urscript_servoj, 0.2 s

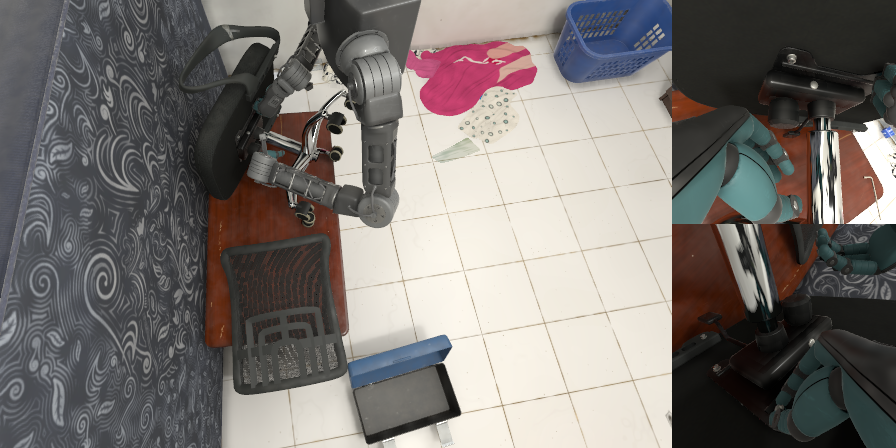R joints -16 20 -55 128 -43 -85 -22, 294 -106 690, 41 -71 -58, 60 68 -41, 0, tips 15 38 124, 16 59 125, 7 44 67, -10 41 60. L joints 2 41 -35 115 64 -73 33, 287 93 667, -69 -38 -62, -73 42 55, 22, tips 15 -29 124, 21 -66 126, 4 -66 125, -12 -66 122. Torso joints 244. Base. Camera 322 795 1839, -12 -32 -94, -95 32 1
servoj([-0.2754, 0.3496, -0.9574, 2.2298, -0.7564, -1.4818, -0.3814]) # right
rq_move(255) # right
set_thumb([0.015, 0.038, 0.124]) # right
set_index([0.016, 0.059, 0.125]) # right
set_middle([0.007, 0.044, 0.067]) # right
set_ring([-0.010, 0.041, 0.060]) # right
servoj([0.0375, 0.7134, -0.6176, 2.0062, 1.1190, -1.2778, 0.5713]) # left
rq_move(196) # left
set_thumb([0.015, -0.029, 0.124]) # left
set_index([0.021, -0.066, 0.126]) # left
set_middle([0.004, -0.066, 0.125]) # left
set_ring([-0.012, -0.066, 0.122]) # left
set_torso([0.244])
set_base([0.000, 0.000, 0.0000])

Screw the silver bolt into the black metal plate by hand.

servoj([-0.3537, 0.5013, -0.9501, 2.2866, -0.8389, -1.2234, -0.1116]) # right
set_thumb([0.016, 0.044, 0.122]) # right
set_index([0.017, 0.052, 0.123]) # right
set_ring([-0.010, 0.042, 0.059]) # right
servoj([0.0383, 0.7128, -0.6181, 2.0058, 1.1180, -1.2782, 0.5715]) # left
set_thumb([0.015, -0.028, 0.124]) # left
set_middle([0.004, -0.066, 0.124]) # left
set_base([0.000, 0.000, -0.0001])
